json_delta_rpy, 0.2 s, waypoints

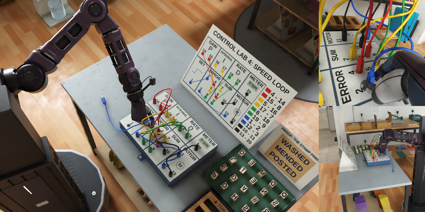R -111 -513 68, -28 -40 -87, -86 50 4, 0, tips 22 42 101, 12 57 107, 5 38 53, -8 36 47, -18 35 43. Base. Camera -690 -292 1170, 49 -21 -85, -39 -92 1

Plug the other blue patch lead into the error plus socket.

{"arm": {"position": {"x": 1.9, "y": -2.7, "z": -8.7}, "rotation": {"roll": -0.3, "pitch": -0.4, "yaw": 0.1}, "thumb": {"thumb_x": -3.0, "thumb_y": 26.2, "thumb_z": -18.1}, "index": {"index_x": 10.2, "index_y": -47.3, "index_z": -28.7}, "middle": {"middle_x": -0.1, "middle_y": -0.5, "middle_z": 1.0}, "ring": {"ring_x": -0.3, "ring_y": -0.3, "ring_z": -0.4}, "little": {"little_x": 0.2, "little_y": 0.0, "little_z": 0.1}}, "base": {"forward": -0.3, "left": -0.3, "turn_left": 0.0}}
